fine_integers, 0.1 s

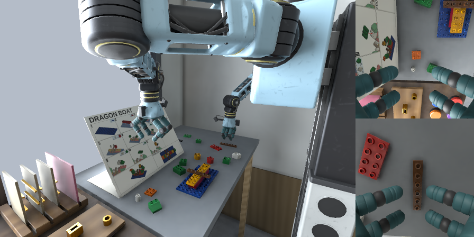R 291 -318 36, 0 1 -100, 7 -100 -1, 26, tips 19 -21 109, 19 21 109, -19 21 109, -19 -21 109. L 399 208 192, 0 0 -100, -100 -2 0, 38, tips 19 27 112, 19 -27 112, -19 -27 112, -19 27 112. Base. Camera 11 646 421, 52 -81 -26, -84 -54 0
29054,-31755,3649,-31344,-1121,-57,2558,1857,-2100,10946,1857,2078,10932,-1857,2107,10940,-1857,-2079,10945,39892,20763,19177,22477,-21948,-37,3841,1852,2746,11173,1857,-2715,11196,-1857,-2699,11170,-1857,2734,11189,0,0,0

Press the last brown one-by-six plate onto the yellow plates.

29134,-32221,3358,-31408,-980,-81,2527,1857,-2105,10940,1857,2084,10971,-1857,2113,10930,-1857,-2087,10936,39900,20804,19156,22480,-21949,-42,3820,1852,2778,11178,1857,-2786,11197,-1857,-2722,11179,-1857,2757,11198,-6,3,2
